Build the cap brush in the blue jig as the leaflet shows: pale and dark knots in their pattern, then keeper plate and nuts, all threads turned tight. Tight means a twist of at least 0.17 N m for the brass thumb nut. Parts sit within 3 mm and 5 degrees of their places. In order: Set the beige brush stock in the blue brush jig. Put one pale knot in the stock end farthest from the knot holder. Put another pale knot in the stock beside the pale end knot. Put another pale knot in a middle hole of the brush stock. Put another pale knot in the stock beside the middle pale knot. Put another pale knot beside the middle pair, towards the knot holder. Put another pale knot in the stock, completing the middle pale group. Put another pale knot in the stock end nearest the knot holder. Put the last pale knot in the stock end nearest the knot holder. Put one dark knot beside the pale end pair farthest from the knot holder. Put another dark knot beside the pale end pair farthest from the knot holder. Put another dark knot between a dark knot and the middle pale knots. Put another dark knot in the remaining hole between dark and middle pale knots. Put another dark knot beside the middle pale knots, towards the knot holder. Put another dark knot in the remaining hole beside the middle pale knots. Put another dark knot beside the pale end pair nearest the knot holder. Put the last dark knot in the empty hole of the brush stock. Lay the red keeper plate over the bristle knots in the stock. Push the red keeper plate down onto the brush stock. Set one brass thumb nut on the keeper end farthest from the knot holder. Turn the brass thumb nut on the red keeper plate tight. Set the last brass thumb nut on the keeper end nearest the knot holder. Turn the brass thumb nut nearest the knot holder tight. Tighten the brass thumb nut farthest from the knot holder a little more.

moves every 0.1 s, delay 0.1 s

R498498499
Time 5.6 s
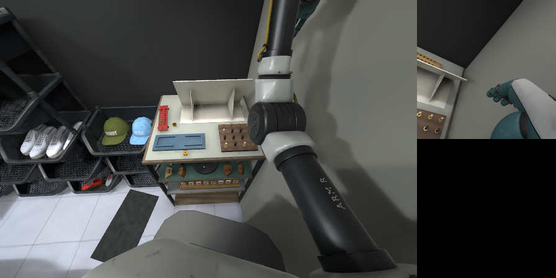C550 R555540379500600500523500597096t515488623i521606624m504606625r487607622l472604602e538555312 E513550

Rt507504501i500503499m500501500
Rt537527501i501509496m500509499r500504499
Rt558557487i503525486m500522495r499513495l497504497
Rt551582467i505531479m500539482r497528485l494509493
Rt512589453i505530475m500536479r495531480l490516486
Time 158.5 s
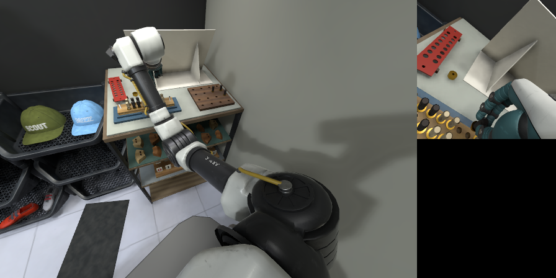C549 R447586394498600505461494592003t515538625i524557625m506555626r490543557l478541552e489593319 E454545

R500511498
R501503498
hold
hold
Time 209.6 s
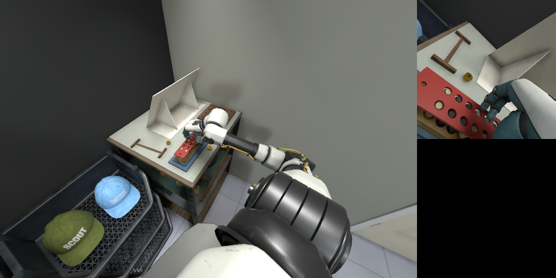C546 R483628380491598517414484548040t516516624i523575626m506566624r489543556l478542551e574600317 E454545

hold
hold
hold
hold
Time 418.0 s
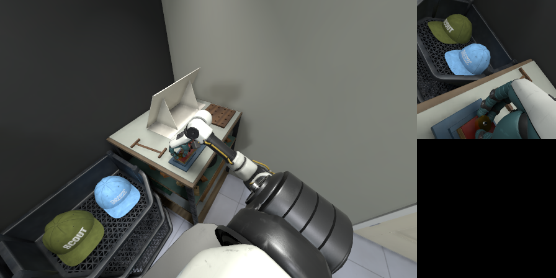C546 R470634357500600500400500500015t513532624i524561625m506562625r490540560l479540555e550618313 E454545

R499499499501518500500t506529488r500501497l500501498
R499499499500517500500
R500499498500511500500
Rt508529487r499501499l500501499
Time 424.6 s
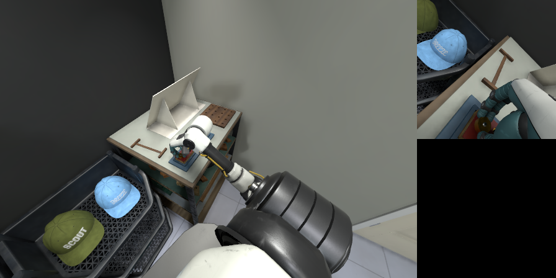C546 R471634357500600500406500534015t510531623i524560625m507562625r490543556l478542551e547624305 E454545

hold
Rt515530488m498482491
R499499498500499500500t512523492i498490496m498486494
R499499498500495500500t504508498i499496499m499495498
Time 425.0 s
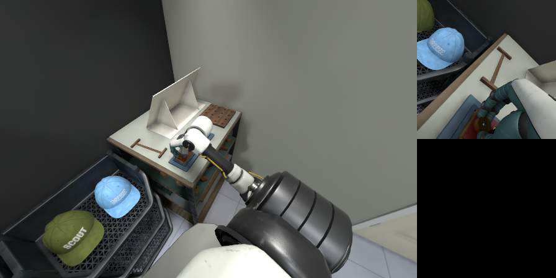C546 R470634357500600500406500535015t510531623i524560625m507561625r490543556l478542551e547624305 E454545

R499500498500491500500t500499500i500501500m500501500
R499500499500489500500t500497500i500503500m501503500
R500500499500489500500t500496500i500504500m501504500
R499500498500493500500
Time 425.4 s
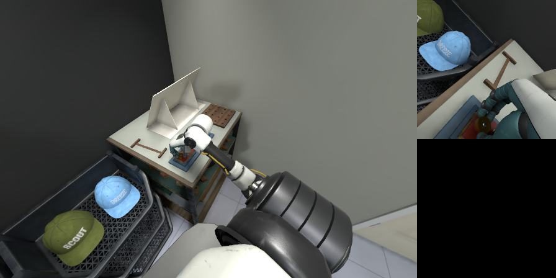C546 R470634357500600500403500523020t510528624i524562625m507563625r490543556l478542551e549621309 E454545

R499499498i500502500
R499499498500499500500t501499500m500502500r500499501l500499501
Rt503500500i500501500m499501500r500499502
R499500498t504500501i500502501r500498506l500499504
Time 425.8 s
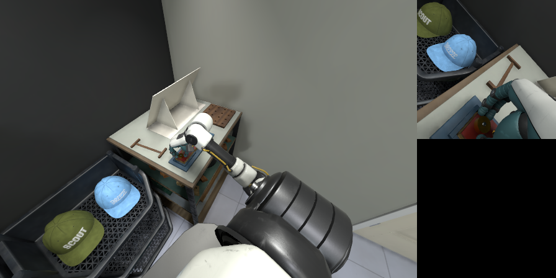C546 R470633357500600500402500519025t511526623i524565625m507567625r490542556l478541551e550620309 E454545

R499495498i500503501m499501500r500499504
R499484498i500502500l501499506
R500471497501501500500t501500500m500501500r500498503
R501460496501504500500r500498503l501499504
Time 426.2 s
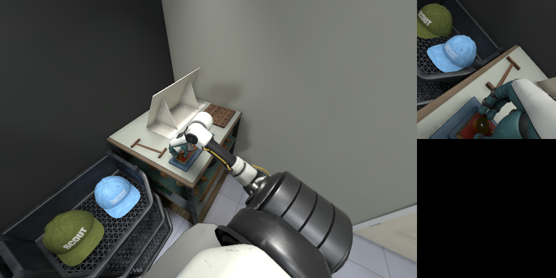C546 R470630357500600500402500519027t514526624i524567625m506568625r490541561l478540556e550618312 E454545

R503455493500508500500r500499503
R506453491500512500500r500500502
R507455489500514500500
R507459488500515500500r500501501
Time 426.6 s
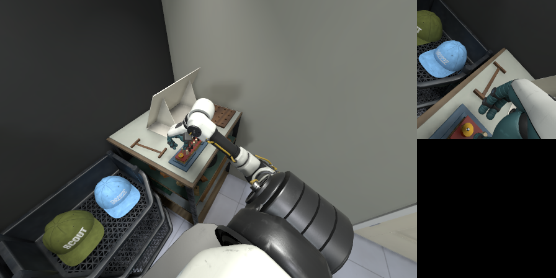C546 R473612355500600501405500531027t514526624i524568625m506568625r490539564l479539559e553611320 E454545

R504466490499514500500r500501501
R503474492500511500500r500501501
R500484494500506500500
R499492496
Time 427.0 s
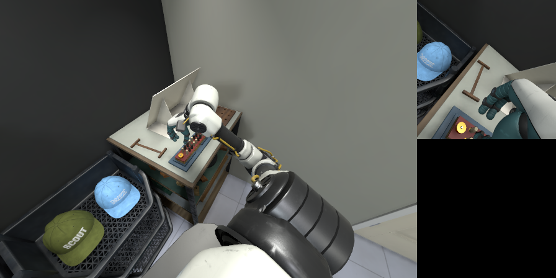C546 R475600352499600501412499547027t514526624i524568625m506568625r490540565l479539559e551607325 E454545

hold
hold
hold
hold
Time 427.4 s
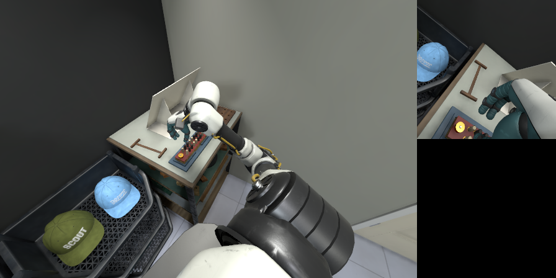C546 R476599352499600500412499547027t514526624i524568625m506568625r490540566l479539559e551607325 E454545

hold
hold
hold
hold
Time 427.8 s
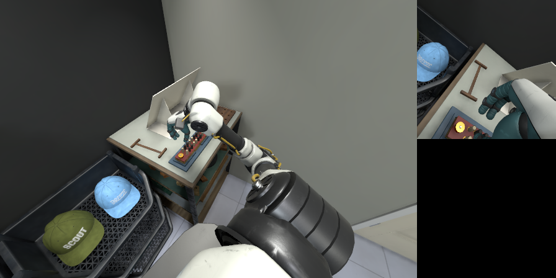C546 R476599352499600500412499547027t514526624i524568625m506568625r490540566l479539559e551607325 E454545

hold
hold
hold
hold
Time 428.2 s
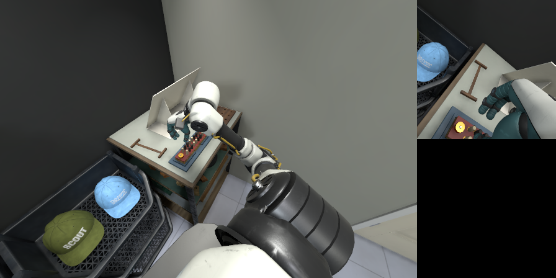C546 R476599352499600500412499547027t514526624i524568625m506568625r490540566l479539559e551607325 E454545

done
